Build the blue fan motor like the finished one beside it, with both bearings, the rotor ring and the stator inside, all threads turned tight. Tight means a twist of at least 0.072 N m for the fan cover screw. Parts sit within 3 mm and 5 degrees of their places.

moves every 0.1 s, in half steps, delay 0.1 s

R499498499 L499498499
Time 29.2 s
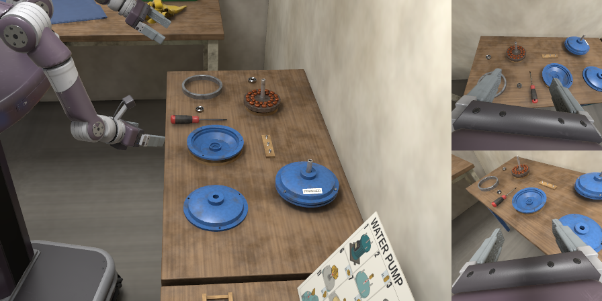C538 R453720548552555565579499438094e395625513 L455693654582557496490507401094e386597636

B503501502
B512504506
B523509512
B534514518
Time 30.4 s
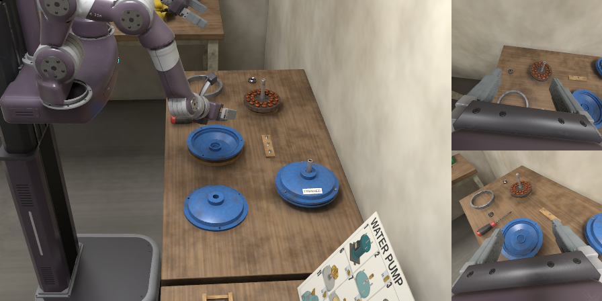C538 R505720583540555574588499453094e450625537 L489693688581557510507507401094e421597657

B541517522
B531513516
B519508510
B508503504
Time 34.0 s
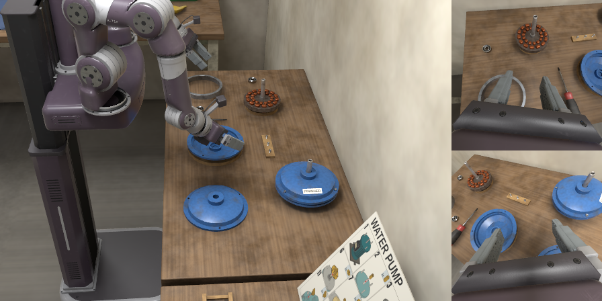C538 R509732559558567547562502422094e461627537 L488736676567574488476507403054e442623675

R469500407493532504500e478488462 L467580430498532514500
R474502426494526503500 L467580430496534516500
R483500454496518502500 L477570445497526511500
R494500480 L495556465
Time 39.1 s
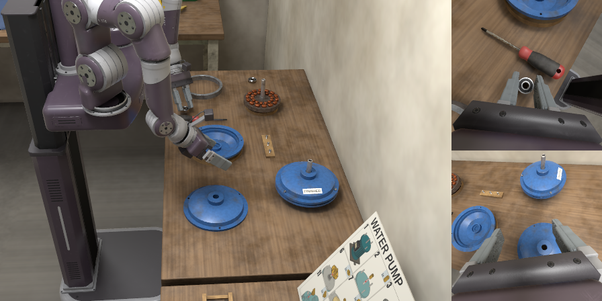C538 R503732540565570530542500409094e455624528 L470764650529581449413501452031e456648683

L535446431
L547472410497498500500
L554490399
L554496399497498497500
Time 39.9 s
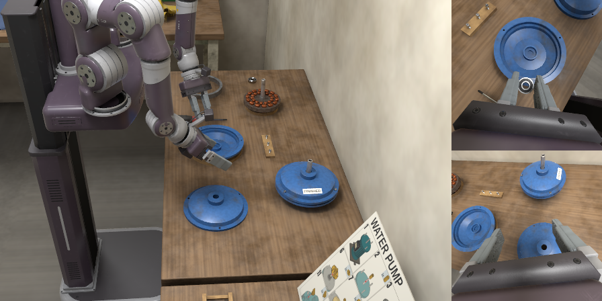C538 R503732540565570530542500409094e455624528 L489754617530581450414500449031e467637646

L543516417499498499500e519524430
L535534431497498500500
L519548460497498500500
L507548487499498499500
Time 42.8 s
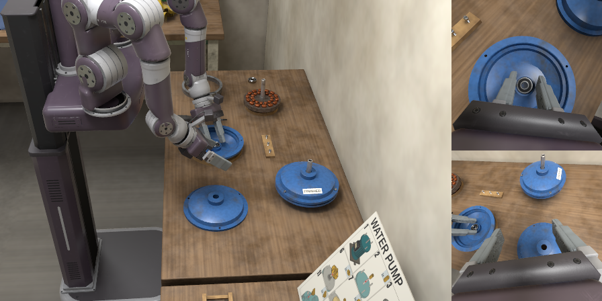C538 R503732540565570530542500409094e455624528 L499767599531581450415500448037e473651630

L499482501
hold
L497494500
hold
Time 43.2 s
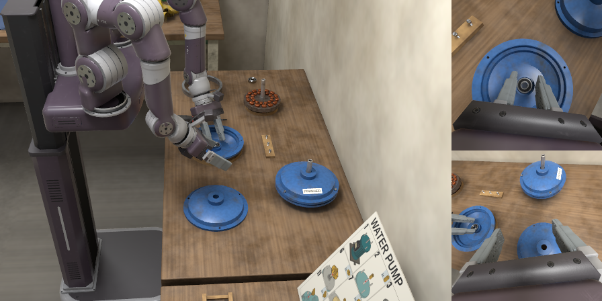C538 R503732540565570530542500409094e455624528 L499764599531581450415500447037e473649630

L499498501500500500477
hold
hold
hold
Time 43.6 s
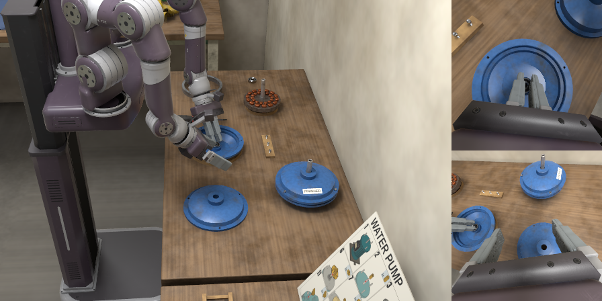C538 R503732540565570530542500409094e455624528 L499764599531581450415500448014e473649630

L497502500
L497510500
L499514501
L499516501
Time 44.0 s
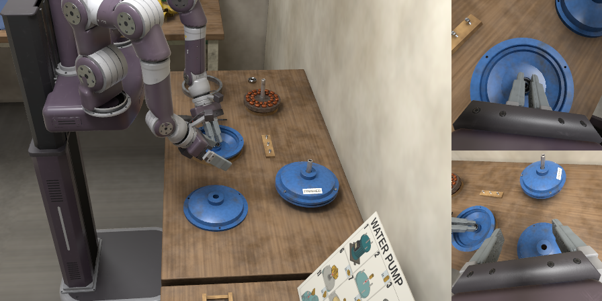C538 R503732540565570530542500409094e455624528 L499765599531581450415500448014e473650630

L499520501
L496526502
L496528502
hold
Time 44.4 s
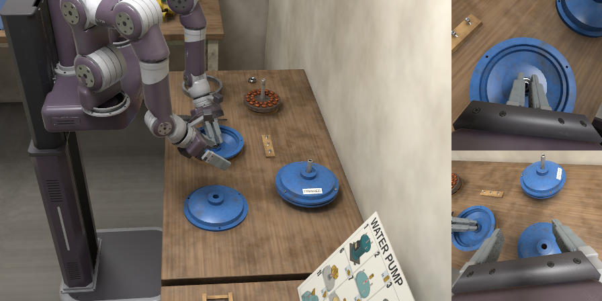C538 R502732540565569530542500409094e455624528 L499766599532580449415501448014e473651630

hold
L496502502
L495476506504498504525
R501500501 L501500501500500500500
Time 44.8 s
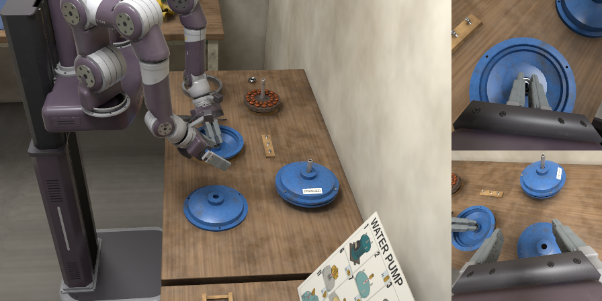C538 R503732540565569530542500409094e455624528 L499766599532580449415500448014e473651630

L500500500
L503496497
hold
L496498502500500500475
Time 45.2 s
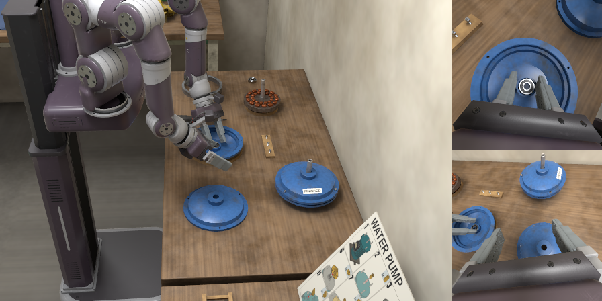C538 R503732540565570530542500409094e455624528 L499766599532580449415500447038e473651630

hold
hold
L503476500500500500511
L500452506500498500524
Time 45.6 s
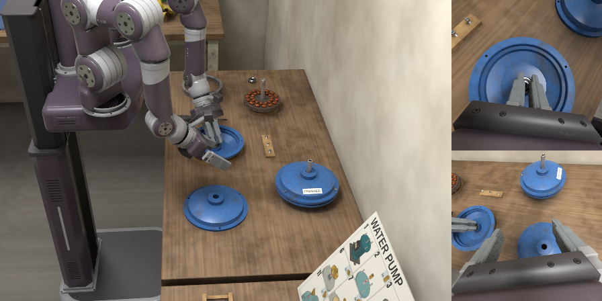C538 R503732540565569530542500409094e455624528 L499766599531580449415500447014e473651630

L494446536501488501500
L484456570504478504500
L479466595506470505500
L479476607506464508500
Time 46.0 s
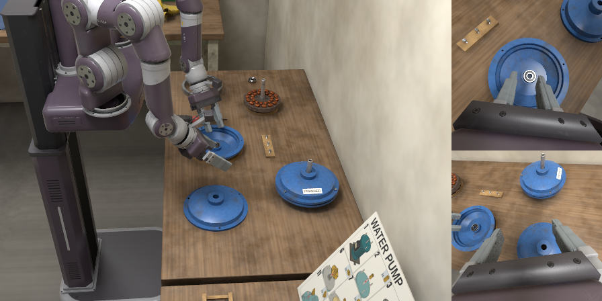C538 R503732539565570530542500409094e455624528 L498757606534581453420499441038e470641635

L479482612506462508500
L479484610506462505500
L478488611506462503500
L476492612506460503500
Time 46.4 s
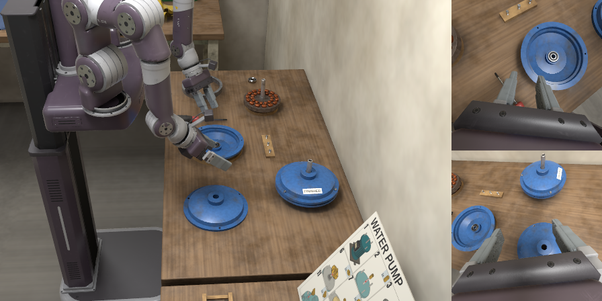C538 R503732540565570530542500409094e455624528 L492752631542584467440498420038e464634648

L478494614506460503500
L478498614504460501500
L476500615503460500500
L475500614504460498500
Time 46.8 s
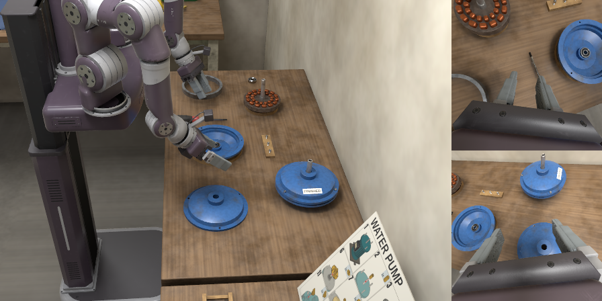C538 R503732540565569530542500409094e455624528 L487751654549585481465500406038e457632662

L476500612504462498500
L476500612503462497500
L476502612503462494500
L475506614503460494500
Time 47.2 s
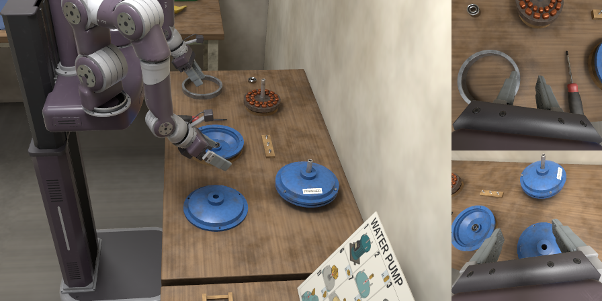C538 R503732540565570530542500409094e455624528 L482751677554584496492501400038e449633675

L476506615503460494500
L476508612501462493500
L478508608501460490500
L480510600500460489500
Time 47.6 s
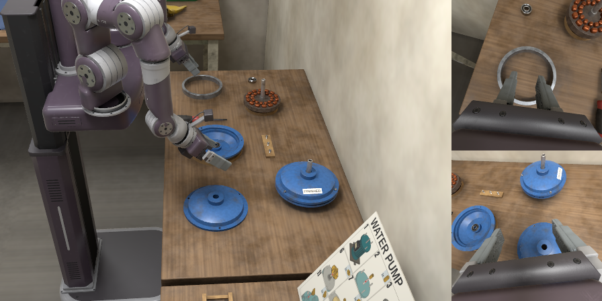C538 R503732540565570530542500409094e455624528 L477753701557581512519501402038e441637685

L491518574501474493500
L501524545
L505518521
hold
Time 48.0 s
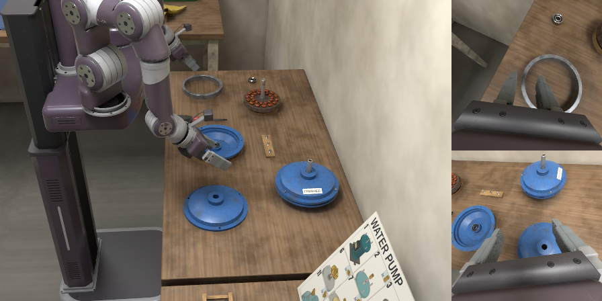C538 R503732540565570530542500409094e455624528 L476757713558579520534499406038e437643691

hold
hold
hold
hold
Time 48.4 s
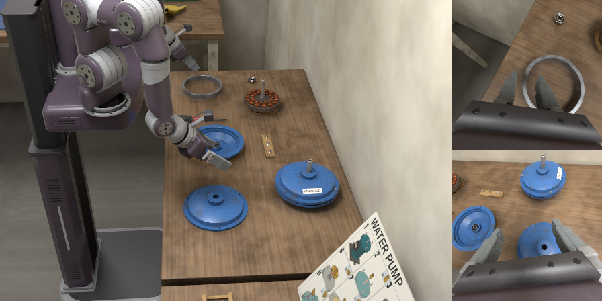C538 R503732540565570530542500409094e455624528 L476758714558579521534500406038e438644692

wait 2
L507512501
L514526505
L514538505
L510542504
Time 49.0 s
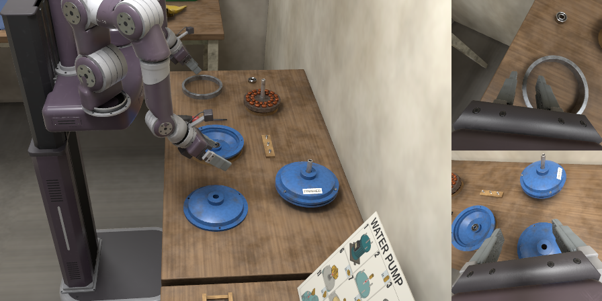C538 R503732540565570530542500409094e455624528 L478762715558579521534500406038e439647692

L504538501
L500526500
L499514499
hold
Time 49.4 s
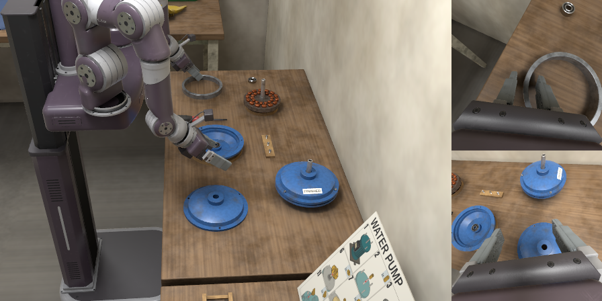C538 R503732540565570530542500409094e455624528 L479769716558579521534500406038e441655694

hold
L499496499500500500462
L499498499
hold
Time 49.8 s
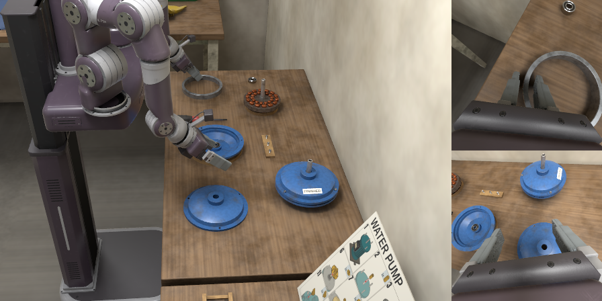C538 R503732540565570530542500409094e455624528 L479769715558579521534500406014e441655694

hold
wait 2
L500484500
L501468496
L507458481500504500500
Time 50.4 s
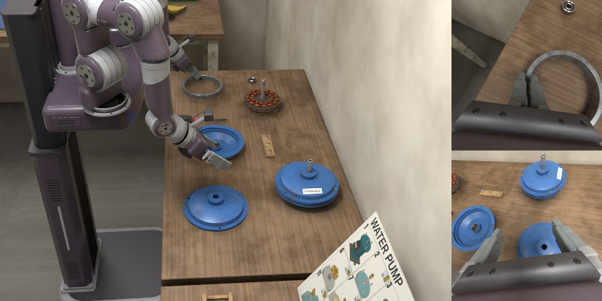C538 R503732540565570530542500409094e455624528 L479769715558579521534500406010e441654694

L509456462499512501500
L517454436497522503500
L524452413499528504500
L531454397499532504500
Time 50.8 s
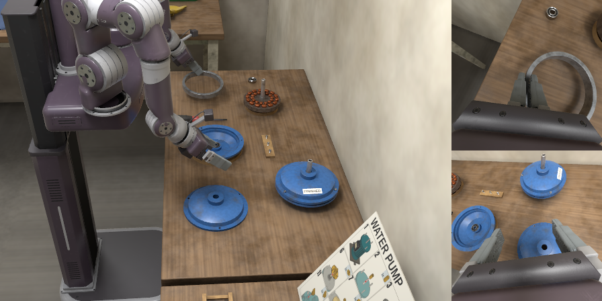C538 R503732540565570530542500409094e455624528 L481760708557580517526502403011e443645689

L532456390496536504500
Re499500501 L534462389496538504500e538462459
L535470387497538503500
L535480384496538502500
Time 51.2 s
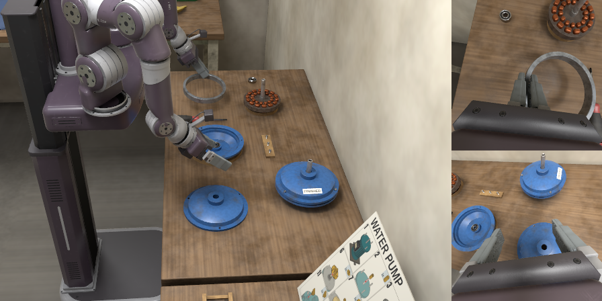C538 R503732540565570530542500409094e455624528 L488752687555583503501502400011e449635678

L532488382494538500500
L534492383494536500500
L531496383494536500500
L532498382494538497500
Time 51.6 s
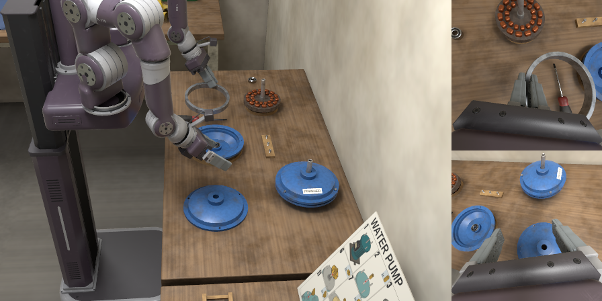C538 R503732540565570530542500409094e455624528 L496750663553584488475501403011e458632666

L532498382493538496500
L531500383493538496500
L531504383493538496500
L532506385494536495500
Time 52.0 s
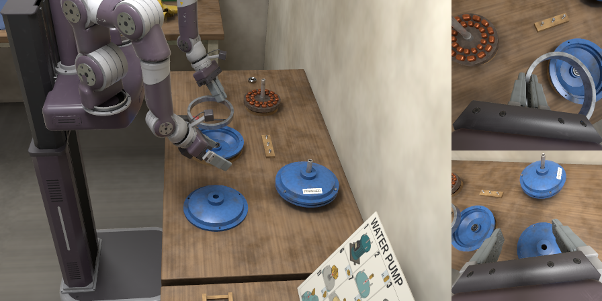C538 R503732540565570530542500409094e455624528 L503750642550583474454500411011e465634653

L529506390493534493500
L522506410491530495500
L517508433493524496500
L509516462494514497500
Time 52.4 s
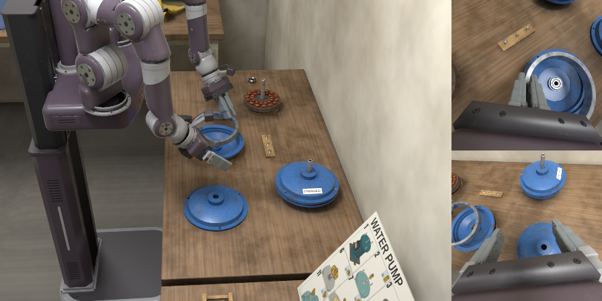C538 R503732540565570530542500409094e455624528 L511753617544580459431501427011e471639641

L502520480
L498512493
hold
hold
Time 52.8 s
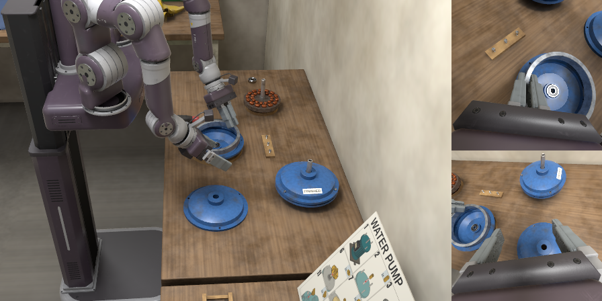C538 R503732540565570530542500409094e455624528 L513757612543579455427501432011e473644638

hold
L497498500497500503500
hold
L497498503496500504500
L497500503493500504500
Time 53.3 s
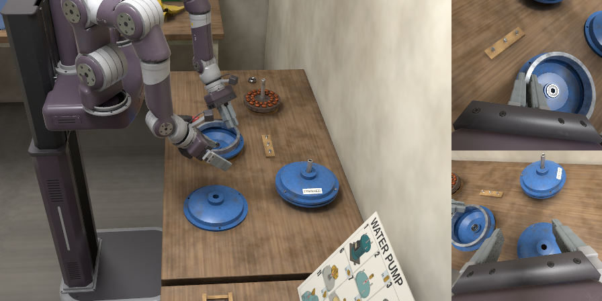C538 R503732540565570530542500409094e455624528 L513757612542579455427500432011e474644639

L496504504490500507500
L495504506490500507500
L496502504492500506500
L494504503495500506500
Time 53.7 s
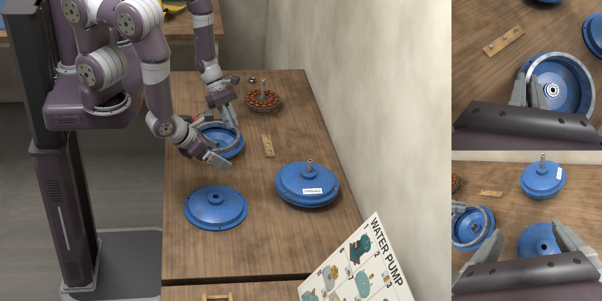C538 R503732540565570530542500409094e455624528 L513758612539578451427494432011e476645641

L496506502496500504500
L496508502
L497510500
L497508500
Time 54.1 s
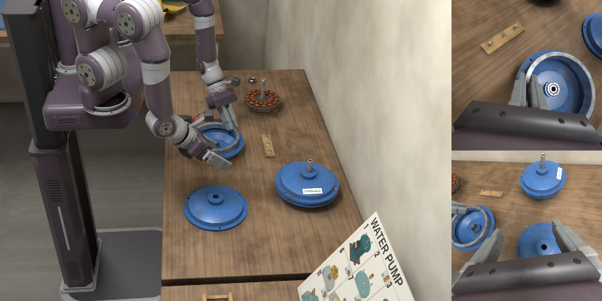C538 R503732540565570530542500409094e455624528 L512761613538578450427491432011e477647642

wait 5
L496496502
hold
hold
L496498502500502500510
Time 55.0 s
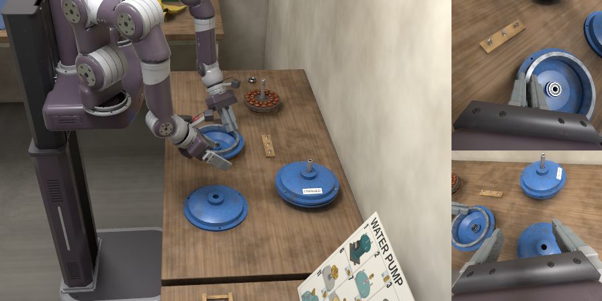C538 R503732540565570530542500409094e455624528 L512762613538578450427491432011e477649642

hold
L496498502499500501500
hold
hold
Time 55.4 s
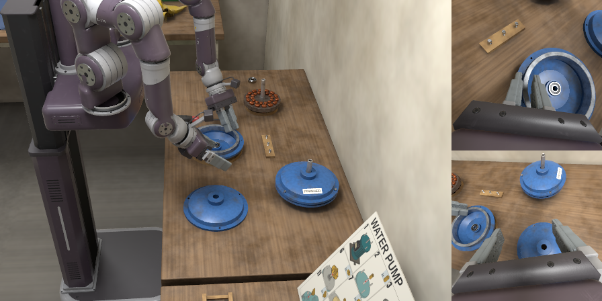C538 R503732540565570530542500409094e455624528 L512762613538578450427491432021e477649642

hold
hold
L499476504
L503454514500498500529
L520448546501490499500
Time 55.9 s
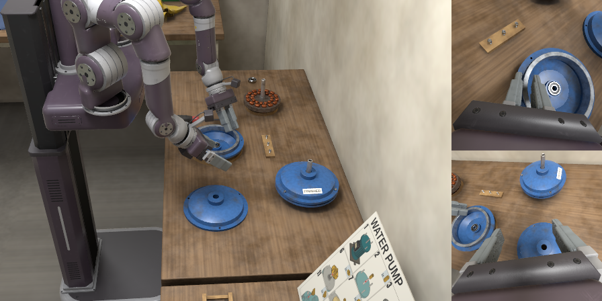C538 R503732540565570530542500409094e455624528 L512760613537578449427491432021e477647643

L535456577503480497500
L544460594504476496500
L545462598504476496500
L545464598504476496500
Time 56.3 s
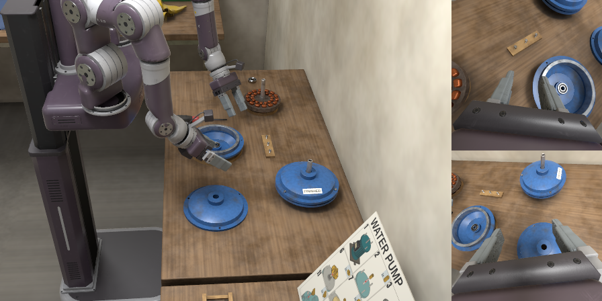C538 R503732540565570530542500409094e455624528 L518751627545578456436493424050e474639650

L547462599504476496500
L545462598504476496500
L544464596503476494500
L544464596501474493500
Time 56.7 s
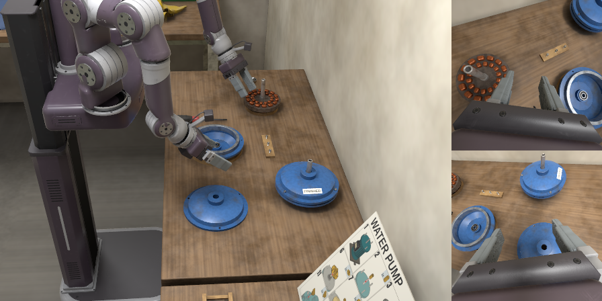C538 R503732540565570530542500409094e455624528 L528743647553577466449497414050e472634660

L542466589501474493500
L537486563501482496500
L528506535503492497500
L517510514
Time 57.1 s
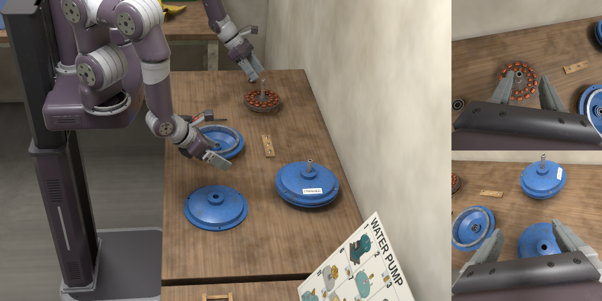C538 R503732540565570530542500409094e455624528 L536738665561575475464499407050e472633666

hold
hold
hold
hold
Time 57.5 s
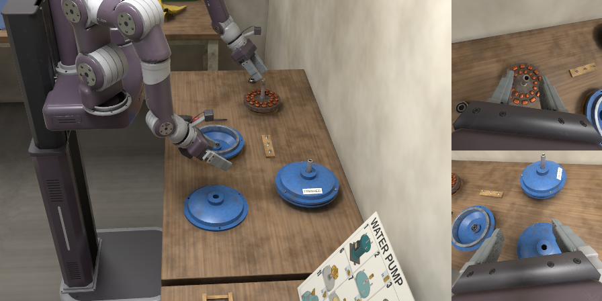C538 R503732540565570530542500409094e455624528 L539739667562575477465500406050e473635667

hold
hold
L499498499
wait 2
L507520496
